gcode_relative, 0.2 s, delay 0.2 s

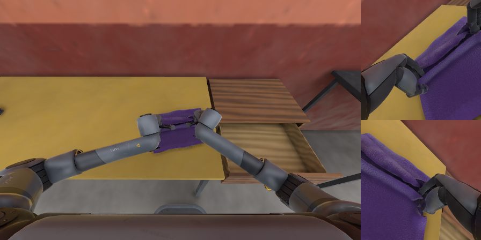R 561 -97 206, 2 -2 -100, 100 9 2, 2, tips 18 42 120, 25 60 124, 6 63 124, -14 58 121. L 514 114 228, 0 0 -100, -99 -12 0, 26, tips 17 -25 124, 25 -68 125, 6 -68 125, -14 -68 121. Base. Head 0 53. Camera 124 0 822, 61 0 -80, 0 -100 0

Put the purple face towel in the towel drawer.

T1 G91 G1 X0.0 Y0.0 Z0.0 A0.0 B0.0 C0.0 S0.0
T2 G91 G1 X0.7 Y0.2 Z-1.4 A0.0 B-0.1 C0.5 S35.1
T2 M100 (thumb) -0.1 2.3 0.0
T2 M100 (index) 0.2 -2.4 0.0
T2 M100 (middle) 0.0 -2.4 0.0
T2 M100 (ring) -0.2 -2.5 0.0
